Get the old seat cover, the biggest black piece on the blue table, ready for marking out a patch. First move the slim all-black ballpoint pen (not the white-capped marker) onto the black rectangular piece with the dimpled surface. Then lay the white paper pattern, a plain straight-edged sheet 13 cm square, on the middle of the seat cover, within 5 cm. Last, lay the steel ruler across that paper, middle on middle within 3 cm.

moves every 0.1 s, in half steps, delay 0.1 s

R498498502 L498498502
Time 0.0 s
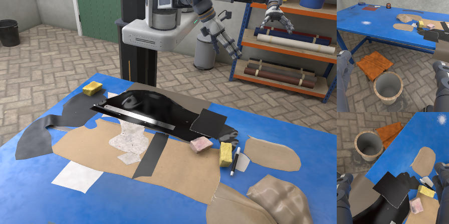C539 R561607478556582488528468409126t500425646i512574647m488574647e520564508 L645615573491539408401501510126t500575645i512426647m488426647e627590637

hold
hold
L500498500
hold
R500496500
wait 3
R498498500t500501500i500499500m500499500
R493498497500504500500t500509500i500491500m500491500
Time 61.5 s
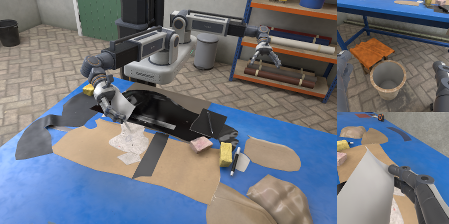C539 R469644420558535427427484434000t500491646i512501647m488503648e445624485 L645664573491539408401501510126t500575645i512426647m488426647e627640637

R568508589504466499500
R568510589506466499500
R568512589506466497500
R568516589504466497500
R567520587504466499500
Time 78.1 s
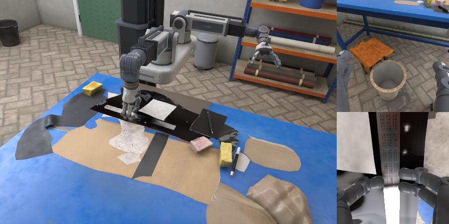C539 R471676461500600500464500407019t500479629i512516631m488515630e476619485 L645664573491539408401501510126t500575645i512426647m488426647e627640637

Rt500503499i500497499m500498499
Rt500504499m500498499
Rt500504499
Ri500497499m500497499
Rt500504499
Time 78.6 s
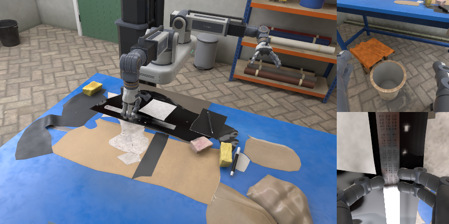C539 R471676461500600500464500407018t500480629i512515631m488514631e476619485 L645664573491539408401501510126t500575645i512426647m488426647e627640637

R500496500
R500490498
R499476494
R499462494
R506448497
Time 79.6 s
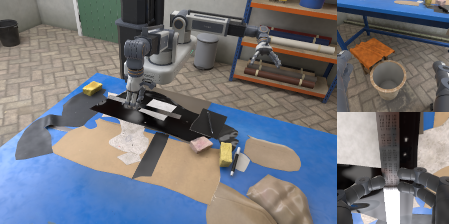C539 R477662462500600500464500407017t500480630i512514631m488514631e481607486 L645664573491539408401501510126t500575645i512426647m488426647e627640637

R549512542
R544524541
R537536534
R529542525
R517536515
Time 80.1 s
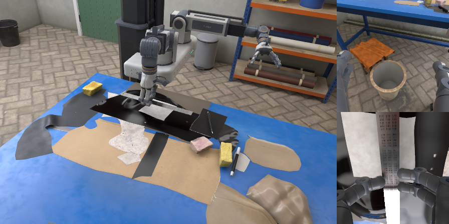C539 R489666472500600500464500407017t500480630i512514631m488514631e491612496 L645664573491539408401501510126t500575645i512426647m488426647e627640637

R508526509
R500512502
hold
hold
hold
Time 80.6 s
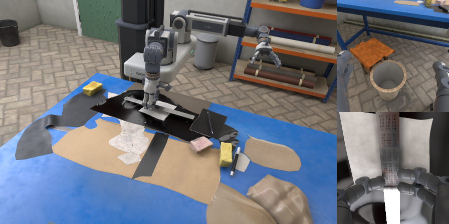C539 R491672474500600500464500407017t500480630i512514631m488514631e493617499 L645664573491539408401501510126t500575645i512426647m488426647e627640637

R500498502
R500500502
R500504502
R500506500
R500508500
R500508500
R498506502
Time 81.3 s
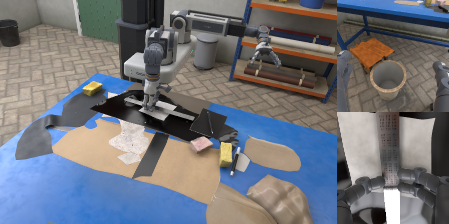C539 R491674474500600500464500407017t500480630i512514631m488514631e493618499 L645664573491539408401501510126t500575645i512426647m488426647e627640637

R498506502
R500508500
R500508500
R500498502
hold
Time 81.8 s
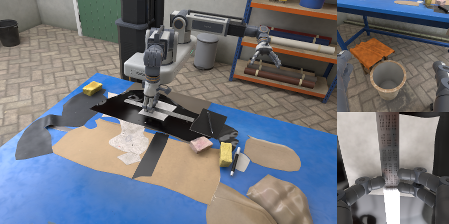C539 R491676474500600500464500407017t500480629i512514631m488514631e493620499 L645664573491539408401501510126t500575645i512426647m488426647e627640637

R500498500
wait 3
Ri500496499m500497499
R500496502t500502499i500500499m500500499
Rt500497500i500506500m500506500
Rt500493501i500511500m500511500
R498496500t500492502i500511500m500511500
Rt500493502
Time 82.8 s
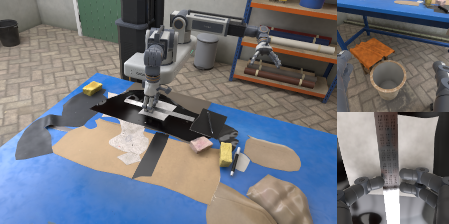C539 R491676474500600500464500407024t500478630i512519631m488519631e493619499 L645664573491539408401501510126t500575645i512426647m488426647e627640637

R500494500t500497500
R500492502t500499499
R500484502
R498472502498500498500t500501499
R498448500497500493500
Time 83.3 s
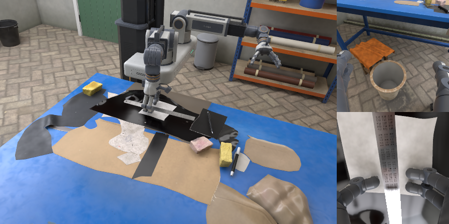C539 R491674474500600500464500407037t500472630i512526631m488526630e493618499 L645664573491539408401501510126t500575645i512426647m488426647e627640637

R496430503495498485500
R496426501493496475500
R496432503490494467500
R496442503489494465500
R496452503489494465500
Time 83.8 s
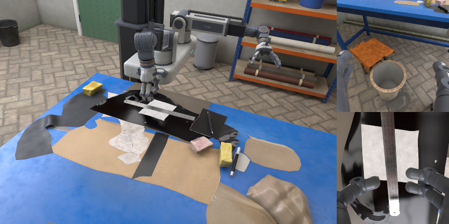C539 R491658474517598495466501406036t500473629i512526631m488526630e485606501 L645664573491539408401501510126t500575645i512426647m488426647e627640637

R496460501491494465500
R496464501489494465500
R496468501489494465500
R496470503489494465500
R496474503489494465500
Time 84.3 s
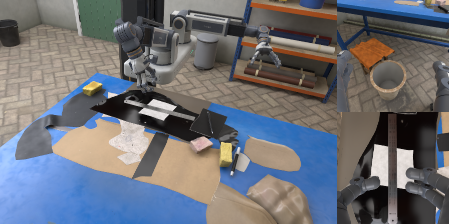C539 R491648474547588487472501404036t500473629i512526631m488526630e470603504 L645664573491539408401501510126t500575645i512426647m488426647e627640637

R496476503489496465500
R496480501490496467500
R496482501493496471500
R498488502494496479500
R498494502496498489500
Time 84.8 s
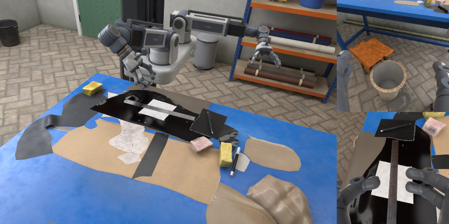C539 R491642474571569483476500403036t500473629i512526631m488526630e458607506 L645664573491539408401501510126t500575645i512426647m488426647e627640637

R500496502
R500496500500500498500
hold
hold
hold
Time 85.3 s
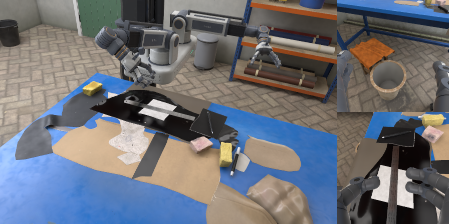C539 R491641474575564482477500403036t500473629i512526631m488526630e456609506 L645664573491539408401501510126t500575645i512426647m488426647e627640637

hold
R500500502
hold
hold
hold
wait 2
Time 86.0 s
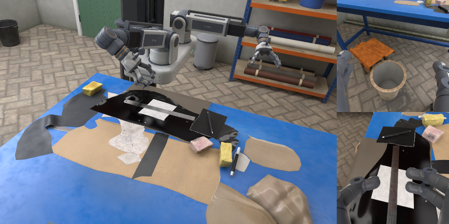C539 R491641474575564482477500403036t500473629i512526631m488526630e457609506 L645664573491539408401501510126t500575645i512426647m488426647e627640637

hold
hold
hold
hold
hold
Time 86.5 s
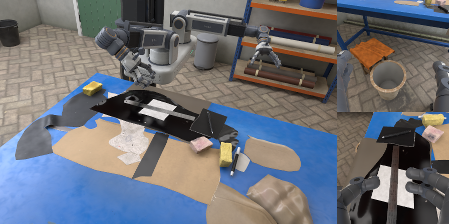C539 R491641474575564482477500403036t500473629i512526631m488526630e457609506 L645664573491539408401501510126t500575645i512426647m488426647e627640637

done
